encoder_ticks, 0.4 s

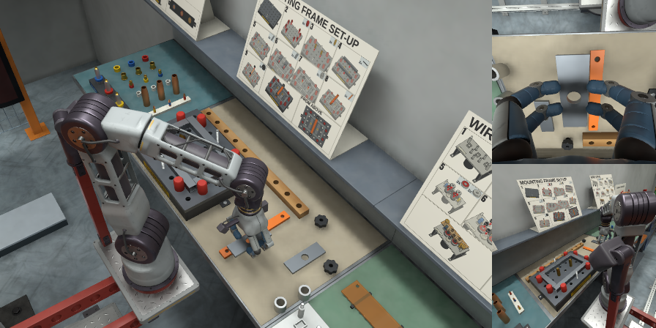R joints 50 -13 123 0 69 -139, 522 -243 76, 0 -1 -100, 1 100 -1, 34, tips 18 -25 130, 18 25 129, -18 25 129, -18 -25 130. Torso joints 178. Base. Camera 86 -825 1161, 40 55 -73, 81 -59 0
2613,1906,3442,2044,2837,469,34,18,-25,130,18,25,129,-18,25,129,-18,-25,130,178,0,0,2048

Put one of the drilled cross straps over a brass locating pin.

2424,1814,3487,2046,2887,657,20,18,-8,121,18,-1,114,-18,-2,114,-18,2,114,178,0,0,2048
